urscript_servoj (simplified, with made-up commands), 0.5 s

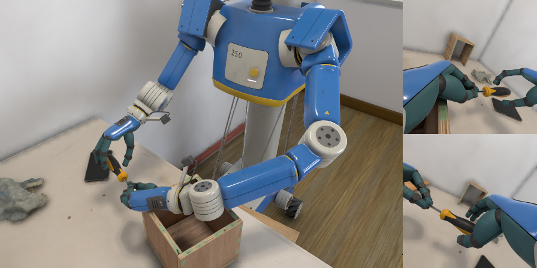R joints 27 20 -25 112 -7 -79 57, 638 -105 862, 42 14 -90, 88 -29 37, 46, tips 15 16 124, 24 78 125, 7 78 125. L joints 54 38 -55 65 137 -37 -4, 670 1 859, -28 -88 -38, -95 31 -2, 0, tips 15 -42 124, 23 -49 125, 7 -53 125. Torso joints 518. Base. Camera 1004 483 1443, -64 -49 -59, -61 79 0
right: servoj([0.4779, 0.3421, -0.4364, 1.9504, -0.1211, -1.3711, 0.9993])
right: rq_move(132)
right: set_thumb([0.015, 0.016, 0.124])
right: set_index([0.024, 0.078, 0.125])
right: set_middle([0.007, 0.078, 0.125])
left: servoj([0.9403, 0.6570, -0.9563, 1.1339, 2.3879, -0.6433, -0.0683])
left: rq_move(255)
left: set_thumb([0.015, -0.042, 0.124])
left: set_index([0.023, -0.049, 0.125])
left: set_middle([0.007, -0.053, 0.125])
set_torso([0.518])
set_base([0.000, 0.000, 0.0000])

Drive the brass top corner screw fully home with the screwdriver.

right: servoj([0.2636, 0.3627, -0.6171, 1.8806, -0.9936, -0.9008, 1.4420])
right: rq_move(135)
right: set_index([0.024, 0.077, 0.125])
left: servoj([0.9181, 0.6343, -0.9349, 1.1066, 2.4117, -0.6620, -0.0877])
left: rq_move(254)
left: set_thumb([0.015, -0.048, 0.122])
left: set_index([0.022, -0.046, 0.124])
left: set_middle([0.006, -0.049, 0.123])
set_base([0.000, 0.000, 0.0001])
